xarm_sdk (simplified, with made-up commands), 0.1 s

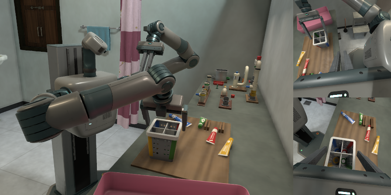R 548 -27 131, -24 54 -81, 92 40 0, 128. L 302 126 271, 19 -57 -80, -95 -32 0, 14. Base. Camera 980 -692 486, -59 75 -30, 77 63 4
right.set_servo_cartesian([548.2, -27.0, 131.1, 179.9, -36.0, 113.7])
right.set_gripper_position(850)
left.set_servo_cartesian([301.9, 126.0, 270.7, 179.7, -37.1, -71.4])
left.set_gripper_position(96)
base.move(0.0, 0.0, 0.0)

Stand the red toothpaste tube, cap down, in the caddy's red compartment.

right.set_servo_cartesian([558.5, -5.7, 158.2, 179.8, -36.7, 112.8])
right.set_gripper_position(584)
left.set_servo_cartesian([302.0, 126.0, 270.8, 179.7, -37.2, -71.4])
